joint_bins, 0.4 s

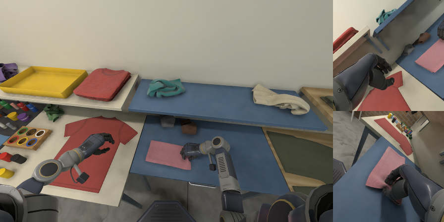R joints 31 6 -24 78 46 -83 -92, 397 -126 818, 2 10 -99, 19 98 11, 18, tips 15 29 125, 21 62 126, 4 63 126, -13 60 122, -28 65 110. L joints -63 -64 58 114 101 -22 -56, 388 281 1002, 38 -20 -91, -80 43 -42, 20, tips 15 -29 124, 21 -65 126, 4 -65 125, -13 -65 122, -28 -66 109. Torso joints 707. Base. Head 0 48. Camera 110 2 1566, 67 0 -74, 0 -100 0

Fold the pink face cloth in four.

127 128 127 128 128 129 129 0 128 133 127 128 123 128 128 123 127 128 122 128 128 122 128 127 128 128 128 127 129 130 54 128 128 128 128 128 128 128 128 128 128 128 128 128 128 128 128 128 128 128 128 128
